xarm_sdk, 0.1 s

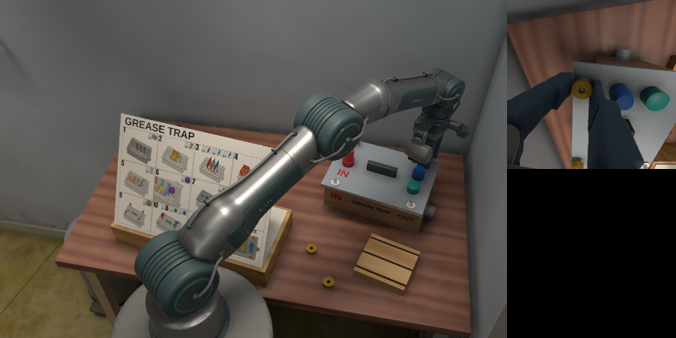R 352 -676 136, 0 0 -100, -66 75 0, 28. Base. Camera -573 -78 1197, 69 -10 -72, -20 -98 -6
arm.set_servo_cartesian([351.8, -676.2, 136.4, -179.9, 0.0, -138.9])
arm.set_gripper_position(261)
base.move(0.0, 0.0, 0.0)

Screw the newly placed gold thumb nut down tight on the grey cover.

arm.set_servo_cartesian([352.6, -675.7, 135.6, -180.0, 0.0, -140.9])
arm.set_gripper_position(3)
